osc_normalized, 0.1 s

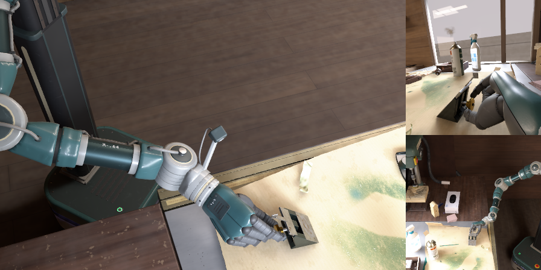R 679 -278 37, 78 27 -57, 57 -68 45, 13, tips 14 27 124, 16 67 125, 6 44 63, -10 42 57, -22 42 51. Camera 723 -685 810, -27 55 -79, 89 45 1

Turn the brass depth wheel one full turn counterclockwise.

[0.001, -0.002, -0.002, 0.128, 0.120, -0.001, 0.65, 0.000, 0.000, 0.000, 0.000, -0.008, 0.000, 0.000, 0.000, 0.000, 0.000, 0.000, 0.000, 0.000, 0.000, 0.000]
